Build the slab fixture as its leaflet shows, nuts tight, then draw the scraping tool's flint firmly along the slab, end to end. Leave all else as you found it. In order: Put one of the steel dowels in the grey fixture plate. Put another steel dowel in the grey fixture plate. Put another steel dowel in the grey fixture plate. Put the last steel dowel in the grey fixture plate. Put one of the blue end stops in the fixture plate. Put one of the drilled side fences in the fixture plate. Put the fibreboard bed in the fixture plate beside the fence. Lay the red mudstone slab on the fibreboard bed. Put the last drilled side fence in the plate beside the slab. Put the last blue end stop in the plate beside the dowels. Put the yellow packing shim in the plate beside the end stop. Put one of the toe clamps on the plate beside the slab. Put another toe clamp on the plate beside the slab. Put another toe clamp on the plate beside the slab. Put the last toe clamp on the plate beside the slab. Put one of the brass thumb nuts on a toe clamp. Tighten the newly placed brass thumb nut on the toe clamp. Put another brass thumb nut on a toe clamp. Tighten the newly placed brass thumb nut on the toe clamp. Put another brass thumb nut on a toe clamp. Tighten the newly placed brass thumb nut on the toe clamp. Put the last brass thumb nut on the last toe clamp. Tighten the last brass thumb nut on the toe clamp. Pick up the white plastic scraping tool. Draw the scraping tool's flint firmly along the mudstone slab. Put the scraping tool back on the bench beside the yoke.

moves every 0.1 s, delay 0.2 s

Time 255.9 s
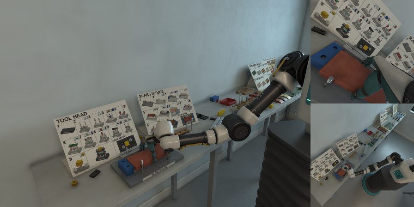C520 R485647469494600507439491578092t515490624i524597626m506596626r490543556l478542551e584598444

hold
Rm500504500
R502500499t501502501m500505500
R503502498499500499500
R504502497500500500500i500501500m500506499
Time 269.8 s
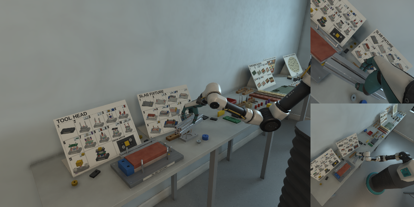C520 R536617497492599506423490563039t515519625i524573625m506573625r490543556l478542551e629607470

B520517521
B510509511
hold
hold
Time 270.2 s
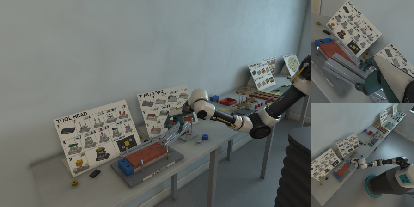C520 R520617478492599506418490557039t515519625i524573625m506573625r490543556l478542551e617607461

hold
hold
hold
hold
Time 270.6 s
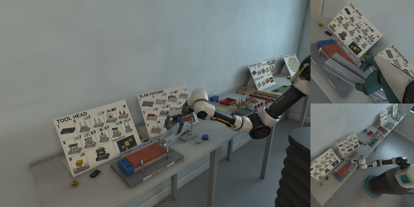C520 R520616478491599505418490556039t515519625i524573625m506573625r490543556l478542551e616607460

hold
hold
hold
R490500492500504500500
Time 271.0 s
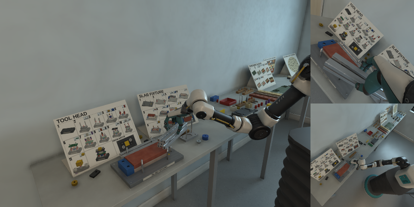C520 R519617477491599506418490556039t515519625i524573625m506573625r490543556l478542551e616607459

R477502483500508500500
R465505473500512500500
R461505471500513500500
R461506471500513500500
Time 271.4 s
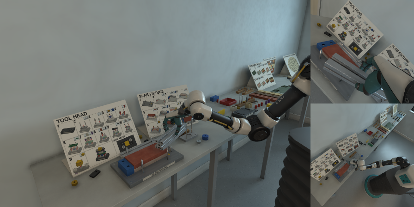C520 R515618474492600506421490560039t514519625i524573625m506573625r490543556l478542551e611606453

R465506475500512500500
R473507480500510501500
R480507485500508501500
R490505491
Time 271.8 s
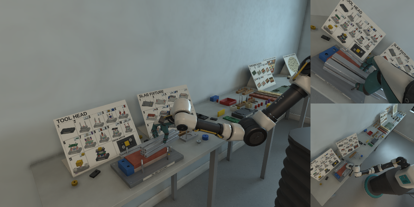C520 R500621463494600507433491573039t514519625i524573625m506573625r490543556l478542551e597599436

Rt506543483
hold
hold
hold
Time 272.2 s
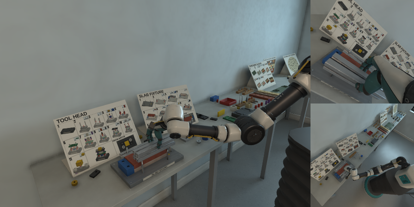C520 R495624459494600507438491578039t514519625i524573625m506573625r490543556l478542551e592595431

hold
R501497500
hold
hold
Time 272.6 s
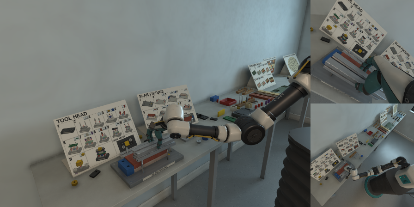C520 R495624459493600507438491578039t516519625i524573625m506573625r490543556l478542551e593595431

hold
R502500499
R501503498499499499500
R501503498
hold
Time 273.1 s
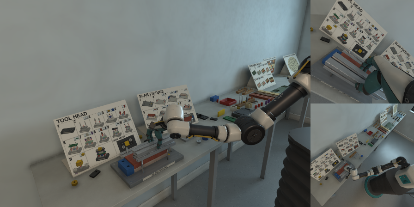C520 R495625459494600506438491578039t516519625i524573625m506573625r490543556l478542551e593595432

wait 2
R502499499
R501501499t503543482m500479492
R501503499
R501502499
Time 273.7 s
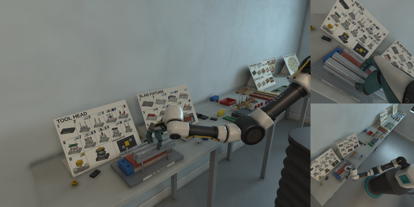C520 R495626459494600506437492577039t516519625i524573625m506573625r490543556l478542551e593595432

R502503499
R502505499
R501507499
R501509499
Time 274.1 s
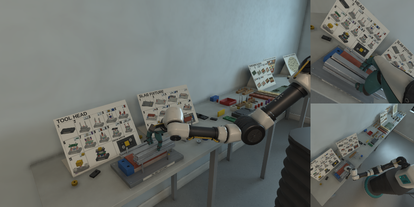C520 R495627459494600506437491577038t515519624i524573625m507573625r490543556l478542551e593595432

R501511499
R499492499
hold
hold
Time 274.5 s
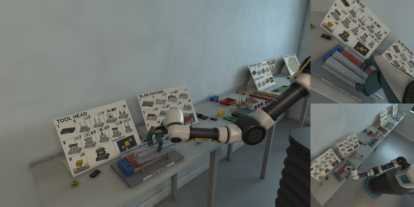C520 R495630459494600506437492578039t514519624i524572625m507572625r490543556l478542551e593596432

Rt506544483i497479494m498480492
hold
R499491498
R500492498
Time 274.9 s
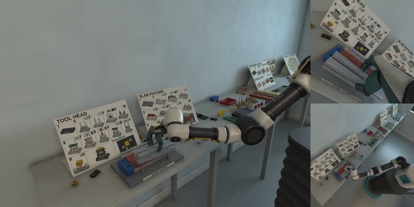C520 R495629459495600506437492578039t514518624i523572625m507572625r490543556l478542551e593596432

R500494498501499500500
R500497498
R500499498
R500501498
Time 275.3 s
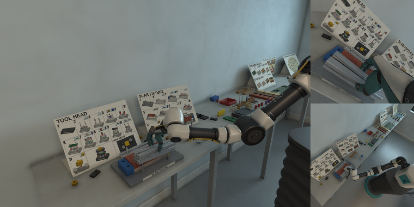C520 R495629459495600506437492577039t514518624i523572625m506572626r490543556l478542551e593596432

R500504498
R500506498
R500508498
R500510498
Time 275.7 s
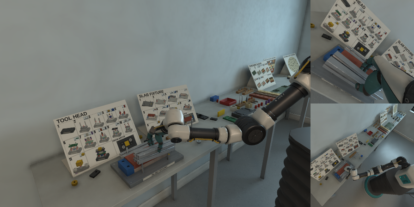C520 R495630459494600507437491577039t514518624i523572625m506572625r490543556l478542551e593596432

R500513498
R499499499500500500500
hold
R499499499
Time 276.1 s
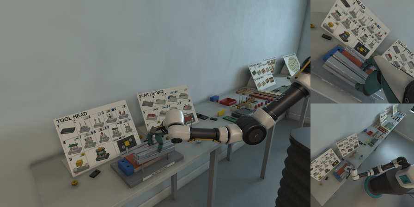C520 R495630459494600506437491577039t514519624i523572625m506572625r490543556l478542551e593596432

hold
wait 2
R500500498500499499500
R501502497
R502504497500500499500
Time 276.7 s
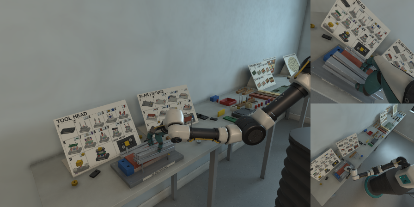C520 R495630459494600506437491577039t514518624i523572625m506572625r490543556l478542551e593596432

R502506497
R502509498
R502511498
R502513498
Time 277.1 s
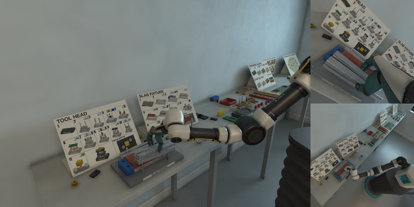C520 R495630459494600506437491577038t514518624i523572625m506572625r490543556l478542551e593596432

R502516498
R502518498
R499499500500500500500
hold
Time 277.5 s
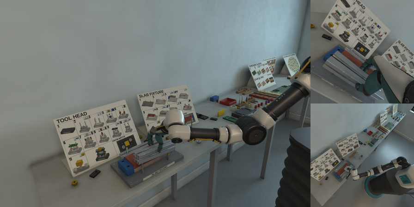C520 R495630459493600506437491577038t514519624i523572625m506572625r490543556l478542551e593596432

hold
hold
hold
R499500499
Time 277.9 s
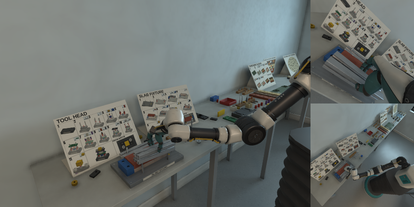C520 R495630459494600506436491577039t514518624i523571625m506572625r490543556l478542551e593596432

hold
R501502498
R502503498500501499500
R503506498
R503508498
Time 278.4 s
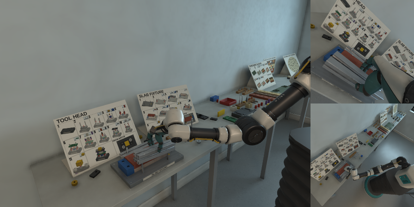C520 R495630459493600506437491577038t514518624i523572625m506572625r490543556l478542551e594596432

R503510498
R503512498
R502515498
R502517498500500498500
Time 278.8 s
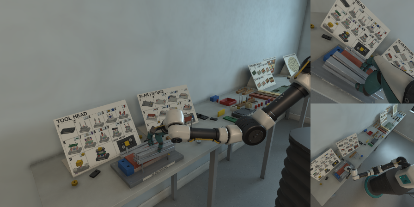C520 R495630459493600506437491577038t514518624i523572625m506572625r490543556l478542551e593596432

R499499499500500500500
hold
hold
R500499499
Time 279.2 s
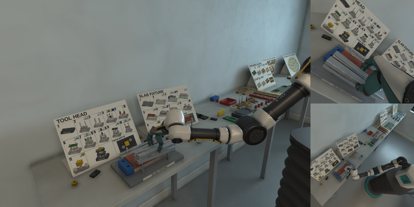C520 R495630459493600506437491577039t514519624i523572625m506573625r490543556l478542551e593596432

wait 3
R501501499
R503502498501500499500
R505504498501500498500
R505506498
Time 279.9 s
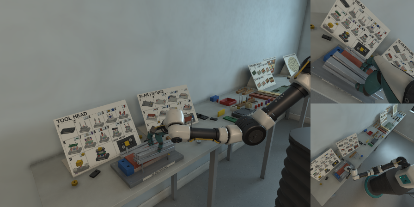C520 R495630459493600506437491577039t514518624i523572625m506572625r490543556l478542551e594596432

R504508498
R504511498
R504513498
R504515498
